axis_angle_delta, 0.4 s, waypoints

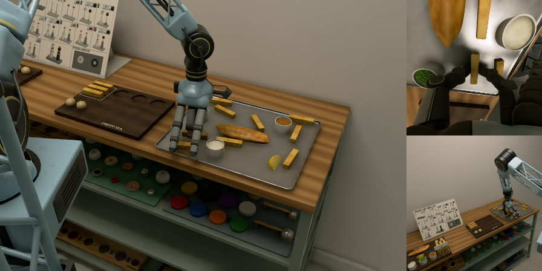R 575 -286 889, -6 1 -100, -98 16 6, 14, tips 0 -19 176, 30 122 160, 0 18 178, -30 122 159. Camera -404 -406 1600, 80 8 -60, 10 -99 1

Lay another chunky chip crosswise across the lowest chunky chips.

position: 1.5 2.6 3.9; rotation: -0.08 -0.04 1.00 3.6; gripper: 0.0; thumb: 0.0 0.4 -0.1; index: 0.0 -0.7 0.6; middle: 0.0 -0.5 -0.1; ring: 0.0 -0.6 0.5
